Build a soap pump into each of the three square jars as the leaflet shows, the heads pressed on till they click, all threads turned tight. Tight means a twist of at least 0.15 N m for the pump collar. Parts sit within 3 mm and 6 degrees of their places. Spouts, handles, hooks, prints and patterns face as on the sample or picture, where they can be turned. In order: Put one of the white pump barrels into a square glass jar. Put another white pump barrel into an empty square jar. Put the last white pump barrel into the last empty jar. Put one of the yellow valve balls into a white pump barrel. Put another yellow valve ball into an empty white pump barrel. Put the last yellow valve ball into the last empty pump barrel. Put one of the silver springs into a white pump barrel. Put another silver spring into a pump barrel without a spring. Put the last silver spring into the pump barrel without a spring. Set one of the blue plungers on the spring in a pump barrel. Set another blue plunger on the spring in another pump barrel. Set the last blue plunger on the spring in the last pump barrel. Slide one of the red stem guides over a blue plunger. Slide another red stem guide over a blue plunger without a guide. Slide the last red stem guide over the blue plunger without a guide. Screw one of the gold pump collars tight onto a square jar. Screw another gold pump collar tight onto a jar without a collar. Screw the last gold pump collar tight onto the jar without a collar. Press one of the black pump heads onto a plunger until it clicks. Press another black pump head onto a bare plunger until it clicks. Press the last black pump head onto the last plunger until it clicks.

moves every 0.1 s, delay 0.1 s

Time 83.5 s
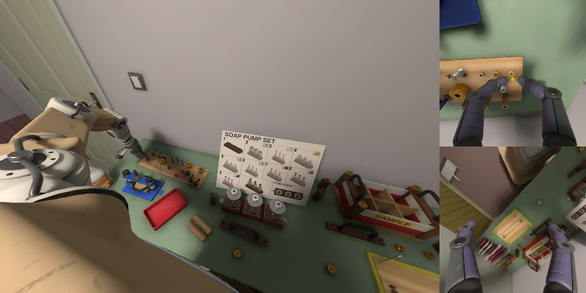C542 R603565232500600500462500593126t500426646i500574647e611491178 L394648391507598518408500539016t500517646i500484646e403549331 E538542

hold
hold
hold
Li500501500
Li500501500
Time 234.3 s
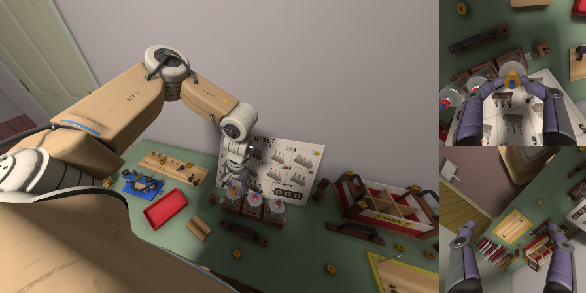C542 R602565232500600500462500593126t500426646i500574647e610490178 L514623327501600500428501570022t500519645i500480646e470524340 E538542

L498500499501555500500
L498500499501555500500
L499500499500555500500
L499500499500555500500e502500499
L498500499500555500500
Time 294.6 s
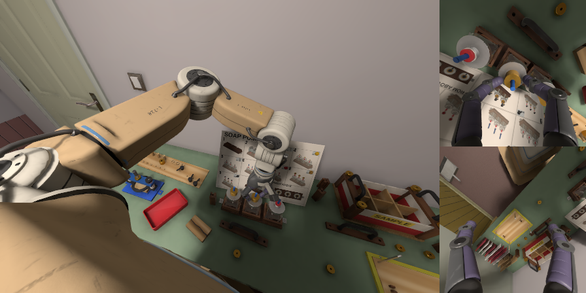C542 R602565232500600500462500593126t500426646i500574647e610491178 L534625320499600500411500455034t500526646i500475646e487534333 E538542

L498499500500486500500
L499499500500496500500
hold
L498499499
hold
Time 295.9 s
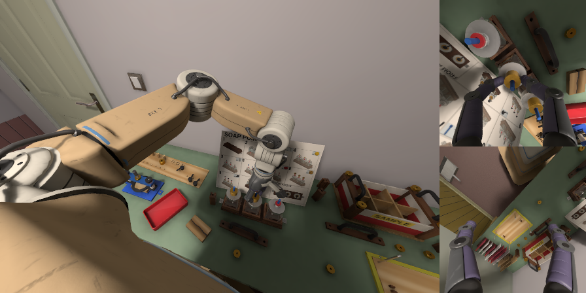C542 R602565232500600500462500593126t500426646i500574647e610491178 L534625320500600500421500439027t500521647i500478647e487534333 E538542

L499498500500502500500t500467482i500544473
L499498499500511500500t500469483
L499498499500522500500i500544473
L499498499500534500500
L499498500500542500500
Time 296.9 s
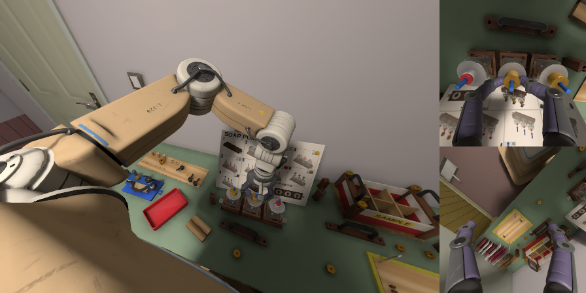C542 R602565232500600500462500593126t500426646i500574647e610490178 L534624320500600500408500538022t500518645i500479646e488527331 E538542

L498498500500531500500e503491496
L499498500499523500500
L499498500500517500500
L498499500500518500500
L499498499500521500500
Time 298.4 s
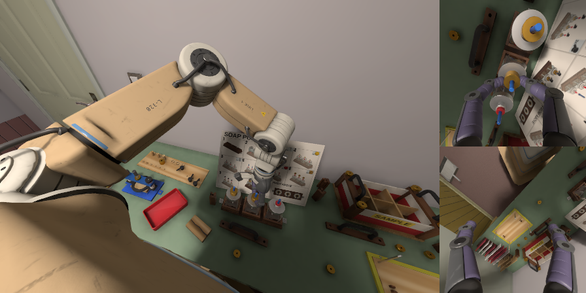C542 R602565232500600500462500593126t500426646i500574647e610491178 L534625320500600500489500599022t500518645i500480646e490523328 E538542

L499498499
hold
L499498500500501500500
L499498500500504500500
L499498500500507499500
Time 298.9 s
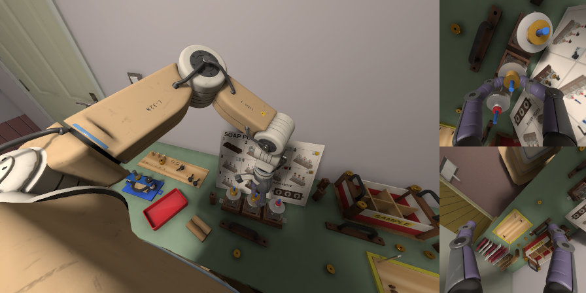C542 R602565232500600500462500593126t500426646i500574647e610491178 L534625320499600500484500599022t500518645i500480646e490523329 E538542

L498498500500510499500
L498498500500511500500
L498498499500510500500
L499498499500507500500
hold
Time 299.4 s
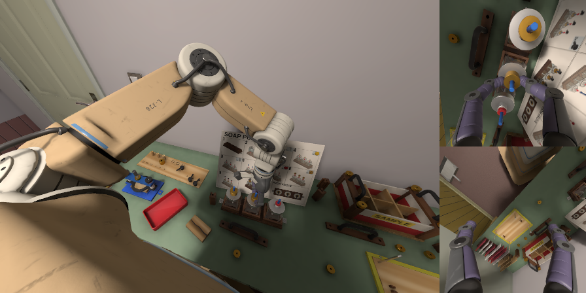C542 R602565232500600500462500593126t500426646i500574647e610491178 L534625320500600500500500600022t500518645i500480646e490522328 E538542

hold
L499499499500493500500
L499499499500486500500t500477490i500536482
L499499499501489500500t500492497i500513496
L498498499501496500500t500501500i500499500
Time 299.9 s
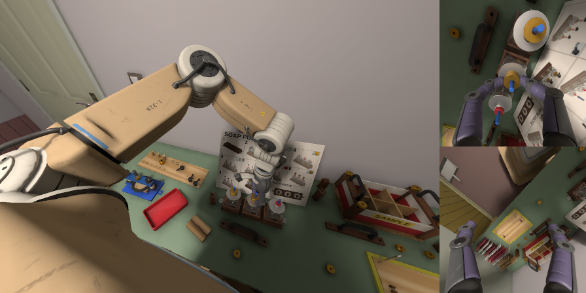C542 R602565232500600500462500593126t500426646i500574647e610491178 L534625320500600499488500599022t500519645i500479646e490523329 E538542

Lt500503500i500497500
L499499500t500503500i500496500
L499499500
Li500499500
Lt500502500
L498498500t500503500i500498500
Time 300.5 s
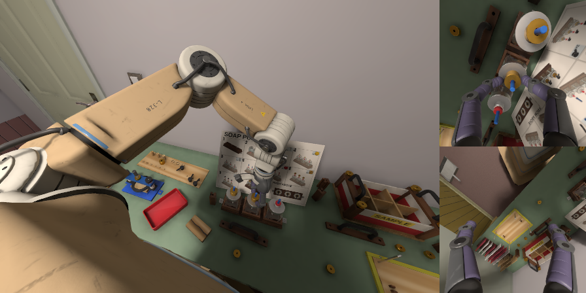C542 R602565232500600500462500593126t500426646i500574647e610491178 L534625320499600500487500599031t500524646i500476646e490523329 E538542

L498492500t500503500
L498484500
L493472503500498500500e490478500
L485463508500497500500
L471468516500493500500
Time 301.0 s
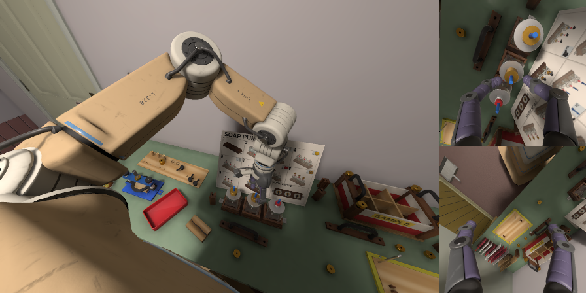C542 R602565232500600500462500593126t500426646i500574647e610491178 L531615322500600500485500599036t500526646i500474646e485515329 E538542

L459480523500488500500t500501500
L452496527499484500500
L450505528499482500500
L450510527500480501500e456514519
L450511528500478501500
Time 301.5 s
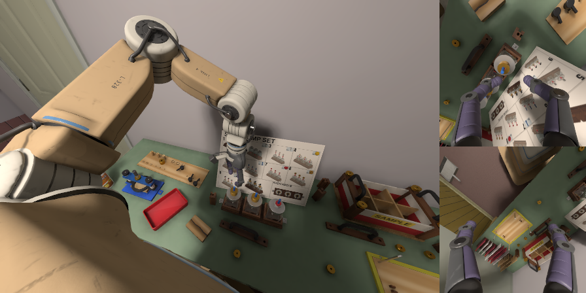C542 R602565232500600500462500593126t500426646i500574647e610491178 L511612334500600500461500592037t500527646i500474646e467513338 E538542

L451511528500476501500
L450511528500474500500e452520509
L450511528501473500500e453520505
L450510528501473501500
L450510527500473501500
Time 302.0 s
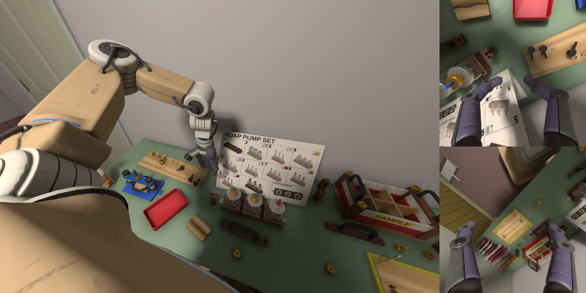C542 R602565232500600500462500593126t500426646i500574647e611491178 L486618349500600500425500566037t500527646i500474646e441522344 E538542

L451510527500472500500
L452511527501473500500
L450511528501473501500
L451510527501475501500
L450510528501475501500
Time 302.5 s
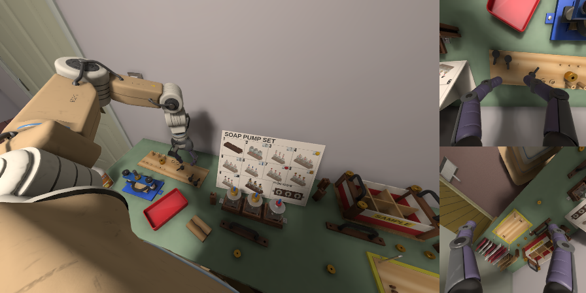C542 R602565232500600500462500593126t500426646i500574647e611491178 L460624364500600499402500522037t500527646i500474646e420529341 E538542

L452510527501477500500
L451510528501478500500e486515495
L452510527501481501500
L452512526501483501500
L458515524501487501500
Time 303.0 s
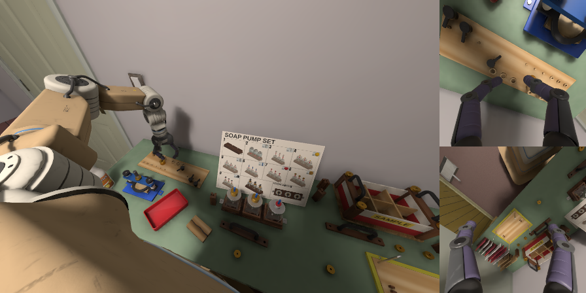C542 R603566232500600500463500593126t500426646i500574647e611491178 L434632378500600499401500483037t500527646i500474646e411537337 E538542

L465517520501491501500
L477517513
L489514506501499500500
L497507501
hold
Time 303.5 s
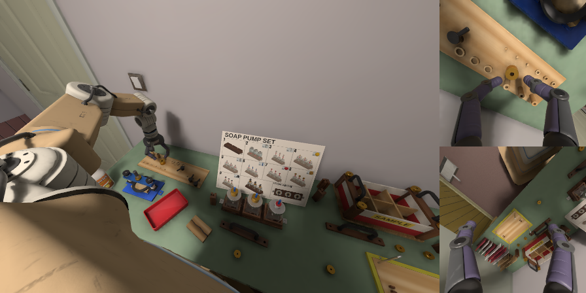C542 R603566232500600500462500593126t500426646i500574647e611491178 L421640386500600499404500472037t500527646i500474646e415542339 E538542

L501499499
hold
L501498499
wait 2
L501498498
L502497497
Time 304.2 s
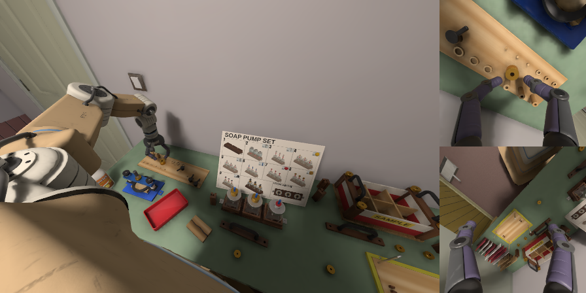C542 R603566232500600500462500593126t500426646i500574647e611491178 L421641386500600500404500472037t500527646i500474646e415543339 E538542

hold
hold
hold
L500502499500499500500
L500507499500498500500
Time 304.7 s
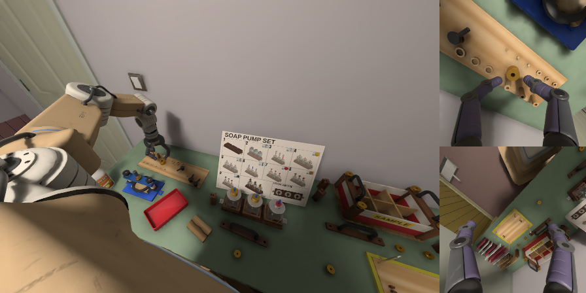C542 R603566232500600500462500593126t500426646i500574647e611491178 L422641386500600500404500472037t500527646i500474646e415543339 E538542

L500512499
L500514498
L500511498
L500506499
L500502499
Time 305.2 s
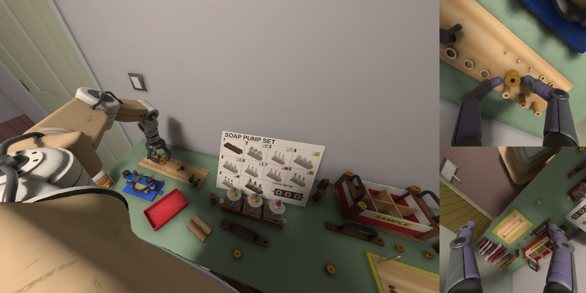C542 R603566232500600500462500593126t500426646i500574647e611491178 L422647386500600500404499470037t500527646i500474646e417546339 E538542

hold
hold
Lt500496500i500504500
hold
Lt500496500
Lt500496500i500504500
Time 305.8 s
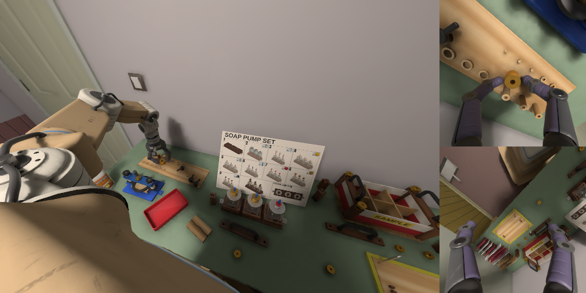C542 R603566232500600500462500593126t500426646i500574647e611491178 L422648386500600500404500471030t500524646i500477646e418547340 E538542

Lt500496500i500504500
Lt500496500
Lt500495499i500508498
Lt500483493i500526489
Lt500472486i500541477
Lt500470483i500543473
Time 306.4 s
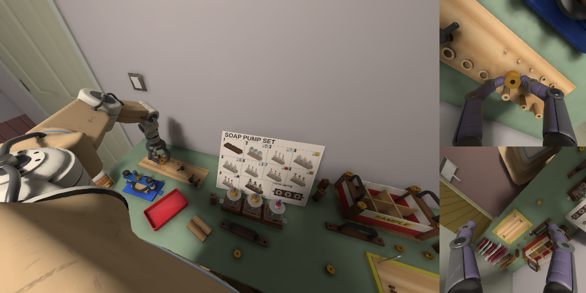C542 R603566232500600500462500593126t500426646i500574647e611491178 L422648386500600500404500471023t500520645i500480646e418547340 E538542

Lt500469483i500544473
Lt500470484
hold
hold
L501492498
L502483498
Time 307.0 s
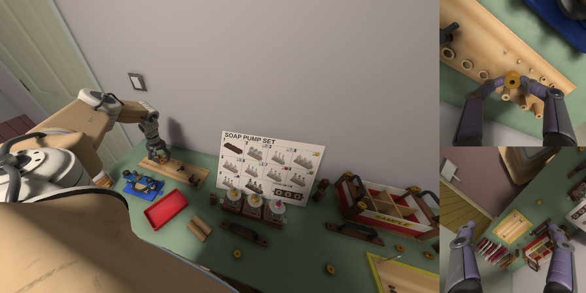C542 R603566232500600500462500593126t500426646i500574647e611491178 L422647386500600500404500471022t500519645i500480646e417546339 E538542

L510472494
L519465488500499500500
L533468481
L543476476500499500500
L549483474500499500500
